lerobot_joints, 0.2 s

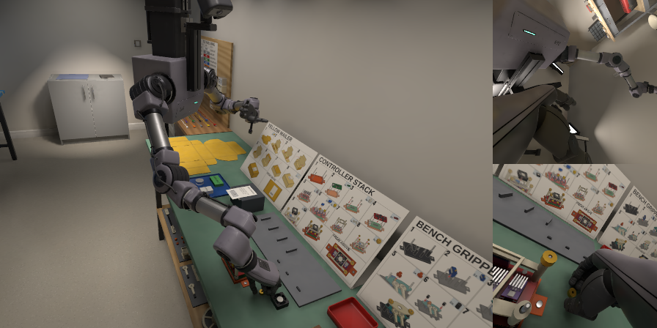R joints 36 32 53 54 -69 -53, 594 -505 19, 0 -1 -100, 87 50 0, 22, tips 15 28 125, 22 66 125, 5 66 125, -11 40 66, -27 37 60. L joints -11 53 138 158 -36 -166, 359 107 349, 74 -64 18, 66 65 -39, 96, tips 15 12 123, 26 -105 124, 5 -106 125, -16 -106 122, -40 -102 103. Torso joints 471. Base. Camera 694 -1106 727, -26 86 -44, 95 32 7
{"right_j1.pos": 36.2, "right_j2.pos": 31.8, "right_j3.pos": 52.6, "right_j4.pos": 53.8, "right_j5.pos": -69.1, "right_j6.pos": -53.2, "right_grip.pos": 23, "right_thumb_x.pos": 14.8, "right_thumb_y.pos": 28.4, "right_thumb_z.pos": 124.5, "right_index_x.pos": 22.1, "right_index_y.pos": 65.6, "right_index_z.pos": 125.5, "right_middle_x.pos": 5.0, "right_middle_y.pos": 65.8, "right_middle_z.pos": 125.4, "right_ring_x.pos": -11.3, "right_ring_y.pos": 40.4, "right_ring_z.pos": 65.5, "right_little_x.pos": -27.0, "right_little_y.pos": 37.3, "right_little_z.pos": 59.6, "left_j1.pos": -11.1, "left_j2.pos": 52.7, "left_j3.pos": 138.3, "left_j4.pos": 158.2, "left_j5.pos": -36.4, "left_j6.pos": -166.3, "left_grip.pos": 100, "left_thumb_x.pos": 15.1, "left_thumb_y.pos": 12.0, "left_thumb_z.pos": 123.1, "left_index_x.pos": 25.9, "left_index_y.pos": -105.5, "left_index_z.pos": 124.4, "left_middle_x.pos": 5.0, "left_middle_y.pos": -106.2, "left_middle_z.pos": 125.3, "left_ring_x.pos": -16.1, "left_ring_y.pos": -106.3, "left_ring_z.pos": 121.7, "left_little_x.pos": -39.7, "left_little_y.pos": -102.1, "left_little_z.pos": 103.2, "t1.pos": 471.0, "forward.pos": 0.0, "left.pos": 0.0, "turn_left.pos": 0.0}

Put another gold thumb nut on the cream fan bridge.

{"right_j1.pos": 36.3, "right_j2.pos": 31.7, "right_j3.pos": 52.2, "right_j4.pos": 53.7, "right_j5.pos": -68.7, "right_j6.pos": -53.6, "right_grip.pos": 13, "right_thumb_x.pos": 14.8, "right_thumb_y.pos": 33.1, "right_thumb_z.pos": 124.5, "right_index_x.pos": 21.1, "right_index_y.pos": 59.9, "right_index_z.pos": 125.5, "right_middle_x.pos": 5.0, "right_middle_y.pos": 60.6, "right_middle_z.pos": 125.4, "right_ring_x.pos": -11.6, "right_ring_y.pos": 40.8, "right_ring_z.pos": 64.8, "right_little_x.pos": -27.0, "right_little_y.pos": 37.3, "right_little_z.pos": 59.7, "left_j1.pos": -11.1, "left_j2.pos": 52.6, "left_j3.pos": 138.3, "left_j4.pos": 158.1, "left_j5.pos": -36.4, "left_j6.pos": -166.2, "left_grip.pos": 100, "left_thumb_x.pos": 15.0, "left_thumb_y.pos": 12.0, "left_thumb_z.pos": 123.1, "left_index_x.pos": 25.9, "left_index_y.pos": -105.4, "left_index_z.pos": 124.4, "left_middle_x.pos": 5.0, "left_middle_y.pos": -106.2, "left_middle_z.pos": 125.3, "left_ring_x.pos": -16.1, "left_ring_y.pos": -106.3, "left_ring_z.pos": 121.7, "left_little_x.pos": -39.7, "left_little_y.pos": -102.0, "left_little_z.pos": 103.2, "t1.pos": 471.0, "forward.pos": 0.0, "left.pos": 0.0, "turn_left.pos": 0.0}
